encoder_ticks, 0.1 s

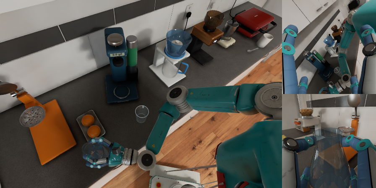R joints 41 27 -68 96 -45 -71 -129, 572 -109 199, 100 1 2, 2 -70 -71, 86, tips 0 -36 123, 32 0 122, 0 64 124, -59 0 124. L joints 52 30 3 117 -59 78 -97, 324 103 559, -26 -96 -7, -95 24 18, 126, tips 0 73 123, 73 0 123, 0 -73 123, -73 0 123. Torso joints 624. Camera 393 -33 772, 5 -53 -85, -99 -16 5
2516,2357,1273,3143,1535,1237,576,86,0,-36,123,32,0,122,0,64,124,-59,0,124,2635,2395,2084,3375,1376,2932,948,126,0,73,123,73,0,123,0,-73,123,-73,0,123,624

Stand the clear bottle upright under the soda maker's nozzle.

2517,2356,1274,3142,1535,1237,577,70,0,-11,113,-4,1,104,1,18,122,-16,0,119,2635,2395,2084,3375,1377,2932,948,126,0,73,123,73,0,123,0,-73,123,-73,0,123,624
